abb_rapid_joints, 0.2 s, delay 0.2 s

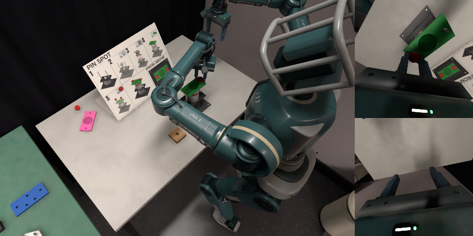R joints 115 47 -107 84 -73 94 -50, 513 -286 1027, 0 1 -100, 100 -9 0, 80. L joints 93 7 -82 90 -87 98 -159, 415 -43 973, 0 1 -100, 88 47 0, 25. Torso joints 343. Base. Camera 1 602 1767, 37 -43 -83, -76 -65 0
T_ROB_R: MoveAbsJ [115.1,47.0,-106.7,83.7,-73.1,93.8,-49.9], vmax, fine, tool0;
T_ROB_R: g_MoveTo 79.8;
T_ROB_L: MoveAbsJ [93.1,7.0,-82.3,89.6,-87.1,98.5,-158.7], vmax, fine, tool0;
T_ROB_L: g_MoveTo 24.7;
Set_torso [343.4];
Set_base [0.0,0.0,0.0];

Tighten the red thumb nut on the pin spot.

T_ROB_L: MoveAbsJ [93.4,6.9,-82.7,89.3,-86.6,98.2,-132.0], vmax, fine, tool0;
T_ROB_L: g_MoveTo 39.7;
